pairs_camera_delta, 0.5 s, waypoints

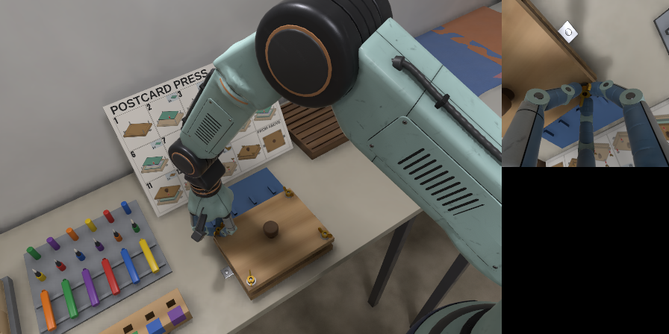R -73 137 837, 8 66 74, -77 -43 47, 12, tips 0 -14 147, 13 6 146, -11 8 146. Base. Camera 1559, -8 -66 -75

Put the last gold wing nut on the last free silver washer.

rotation rx=+0.1 ry=+1.0 rz=+0.8 grip=+8 thumb thumb_x=+0 thumb_y=-5 thumb_z=+0 index index_x=+4 index_y=+3 index_z=+0 middle middle_x=-4 middle_y=+2 middle_z=+0 | base forward=+0 left=+0 turn_left=+0.0
